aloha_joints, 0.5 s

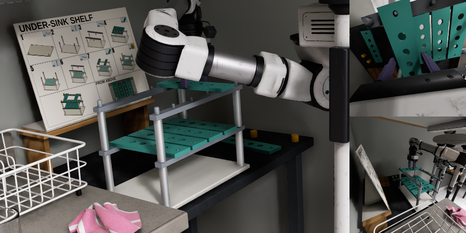R joints -57 106 68 116 66 102 114, 631 -35 1117, 0 0 -100, -1 100 0, 68. Torso joints 661. Base. Camera -320 1098 1406, 65 -72 -25, -75 -65 -9
[-0.991, 1.843, 1.182, 2.032, 1.148, 1.778, 1.995, 0.62, 0.661, 0.000, 0.000, 0.000]

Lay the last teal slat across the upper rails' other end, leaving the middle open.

[-0.959, 1.869, 1.166, 2.004, 1.123, 1.789, 1.978, 0.65, 0.661, 0.000, 0.000, 0.000]
